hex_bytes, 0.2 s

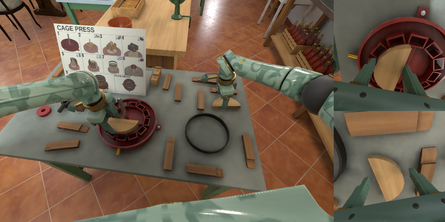R 262 557 462, 17 98 0, -1 0 100, 82. L -205 514 304, 17 98 -2, 13 0 99, 57. Base. Camera 592, 0 82 58, 100 0 0

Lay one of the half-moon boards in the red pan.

8077F58447E57FD7EC4127BE82E83B81681C80B92A800800800
